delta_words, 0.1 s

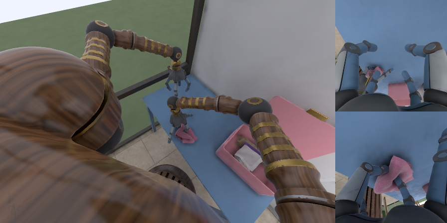R 110 869 376, 26 94 -23, 72 -35 -60, 28, tips 0 -23 178, 146 0 157, 0 25 179, -145 0 158. L 84 725 659, 12 98 -17, 23 14 96, 109, tips 0 64 179, 64 0 179, 0 -64 179, -64 0 179. Base. Head 35 58. Camera 1684, 0 85 53, 100 0 0

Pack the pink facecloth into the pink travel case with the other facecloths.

R right 2 down 2 near 2 tipnear 1 tipright 2 close 7t500503501i500500500m500495500r500500500 L right 0 open 1t500500500i500500500m500500500r500500500 B500500500 E499500
